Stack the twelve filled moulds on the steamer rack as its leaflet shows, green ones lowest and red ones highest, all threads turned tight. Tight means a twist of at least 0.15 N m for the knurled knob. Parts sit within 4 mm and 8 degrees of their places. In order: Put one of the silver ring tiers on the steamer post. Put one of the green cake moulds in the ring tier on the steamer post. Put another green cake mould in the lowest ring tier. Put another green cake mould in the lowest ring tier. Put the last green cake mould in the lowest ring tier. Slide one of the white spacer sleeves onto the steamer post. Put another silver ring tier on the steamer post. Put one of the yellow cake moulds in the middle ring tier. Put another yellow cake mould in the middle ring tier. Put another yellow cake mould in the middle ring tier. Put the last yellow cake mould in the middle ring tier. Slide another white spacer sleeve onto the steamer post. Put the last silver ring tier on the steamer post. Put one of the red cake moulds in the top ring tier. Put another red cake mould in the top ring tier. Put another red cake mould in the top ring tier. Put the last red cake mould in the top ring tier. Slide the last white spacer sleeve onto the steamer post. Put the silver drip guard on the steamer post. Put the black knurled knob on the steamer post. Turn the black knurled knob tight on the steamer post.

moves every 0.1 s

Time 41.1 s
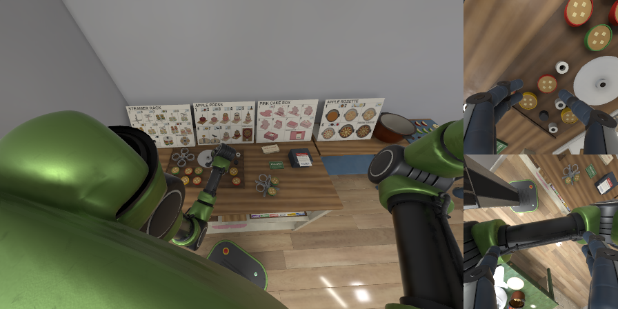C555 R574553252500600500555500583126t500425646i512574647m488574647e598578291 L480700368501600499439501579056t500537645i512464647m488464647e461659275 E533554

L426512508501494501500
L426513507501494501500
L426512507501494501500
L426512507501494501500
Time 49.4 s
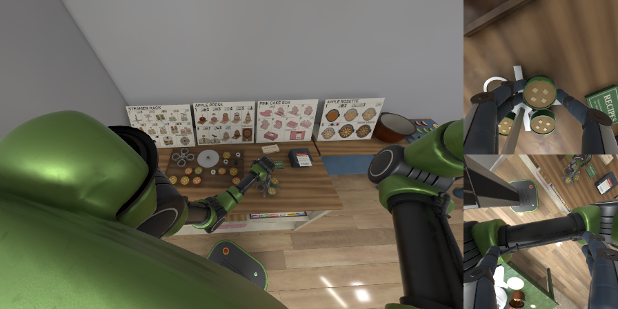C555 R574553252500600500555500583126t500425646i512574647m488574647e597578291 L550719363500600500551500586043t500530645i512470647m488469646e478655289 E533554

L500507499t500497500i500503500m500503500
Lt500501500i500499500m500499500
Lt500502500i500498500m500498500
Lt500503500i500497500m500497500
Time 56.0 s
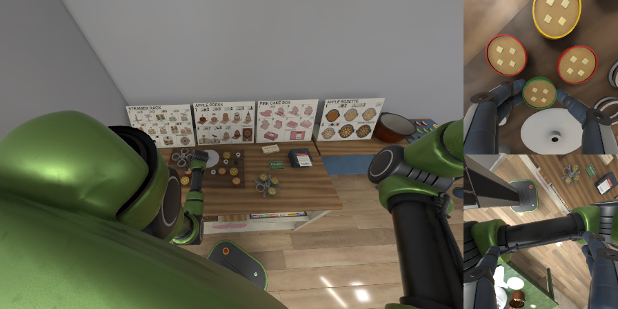C555 R574553252500600500555500583126t500425646i512574647m488574647e598578291 L446719375500600500429500571043t500530645i512470647m488470647e459659276 E533554

L513474495500501500500
L527468491500502500500
L544472487500504500500
L557481483500506500500
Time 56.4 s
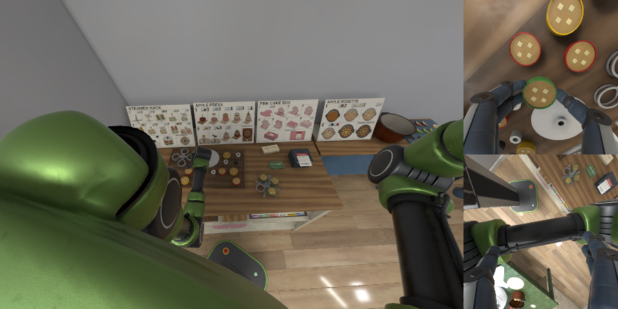C555 R574553252500600500555500583126t500425646i512574647m488574647e598578291 L451712374500600500430499571043t500530645i512470647m488470647e460659274 E533554

L565491480500507499500
L569496479500507499500
L570499479500508499500
L570501478500508499500
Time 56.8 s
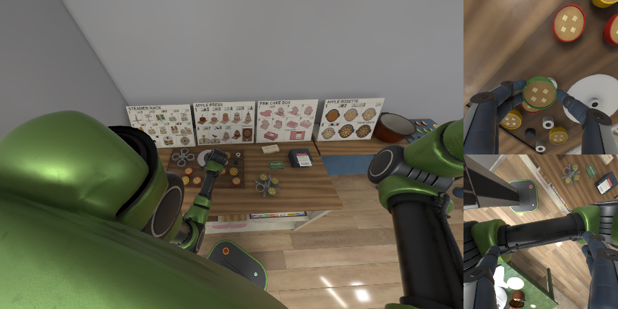C555 R574553252500600500555500583126t500425646i512574647m488574647e597578291 L474709367499600501436499577043t500530645i512470647m488470647e459659271 E533554

L570502479500509499500
L569502479499508499500
L570502479499508499500
L570501479499508499500
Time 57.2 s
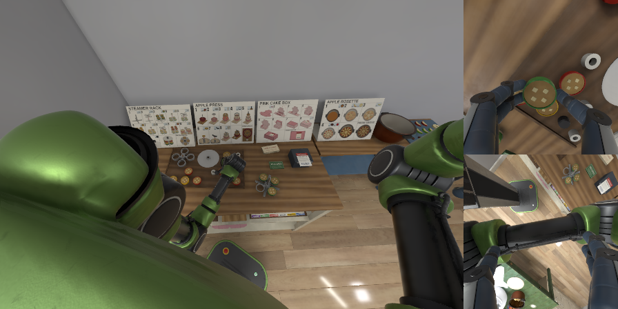C555 R574553252500600500555500583126t500425646i512574647m488574647e597578291 L494709361500600501443499582043t500530645i512470647m488470647e461659272 E533554

L570501479500508499500
L570501479500508499500
L570501479500507499500
L569501479499506500500
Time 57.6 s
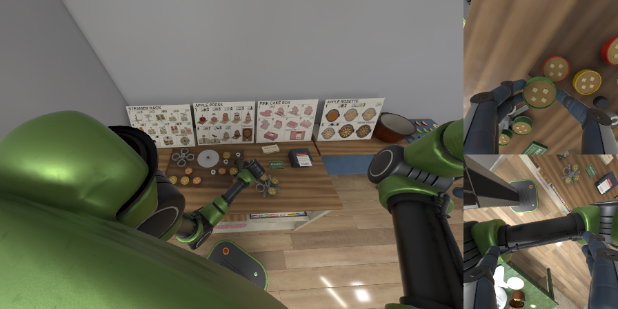C555 R574553252500600500555500583126t500425646i512574647m488574647e597578291 L520710353500600501451499587043t500530645i512470647m488470647e466659277 E533554

L567502480499505500500
L561504481499504499500
L546509486
L528512491
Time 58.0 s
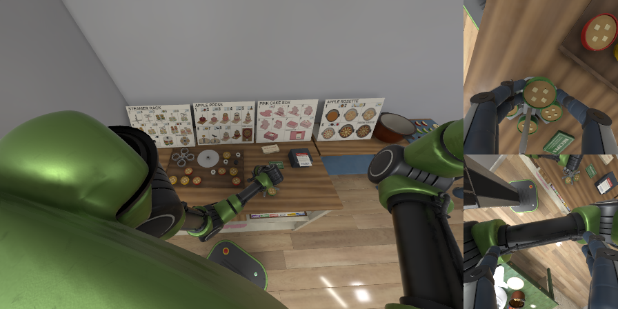C555 R574553252500600500555500583126t500425646i512574647m488574647e597578291 L539712347500600501455499590043t500530645i512470647m488470647e476657282 E533554

L513510495
hold
hold
hold
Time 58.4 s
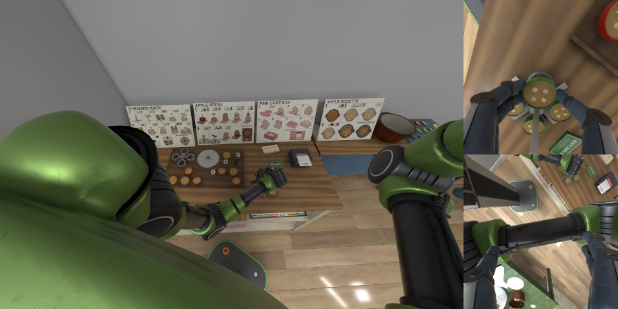C555 R574553252500600500555500583126t500425646i512574647m488574647e597578291 L543714346500600500456500590043t500530645i512470647m488470647e478656283 E533554

hold
hold
L500503500
L500507500
L500511500
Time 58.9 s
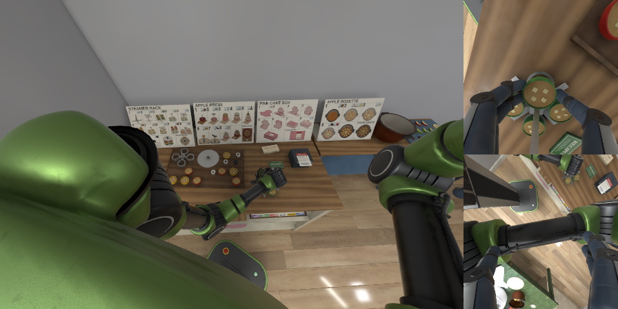C555 R574553252500600500555500583126t500425646i512574647m488574647e597578291 L543715346500600500456500590043t500530645i512470647m488470647e478656283 E533554

L500514500
L500514500
L499511500t500490497i500508498m500509498
L499507500t500497499i500503499m500503499
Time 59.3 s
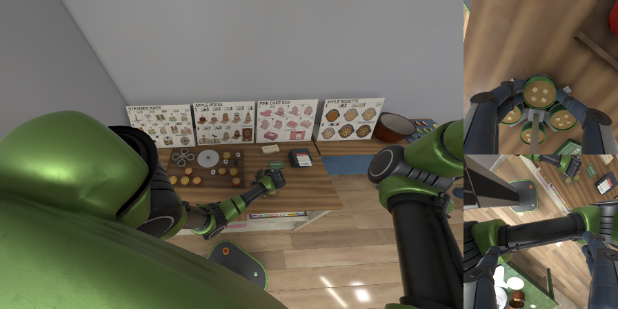C555 R574553252500600500555500583126t500425646i512574647m488574647e597578291 L543720347500600500456500590044t500530645i512470647m488470647e479656283 E533554

Lt500501500i500499500m500499500
L499500499t500502500i500498500m500498500
Lt500503500i500497500m500497500
Lt500503500i500497500m500497500
